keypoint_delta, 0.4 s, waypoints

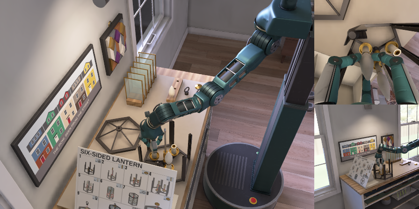R -50 1147 861, 6 100 -2, 95 -6 -32, 30, tips 0 -23 152, 19 11 152, -21 12 152. Base. Camera 2116, -2 71 70, 100 3 0

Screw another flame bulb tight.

R500499500516499503483501500t500506498i494496497m506496498 B500500500
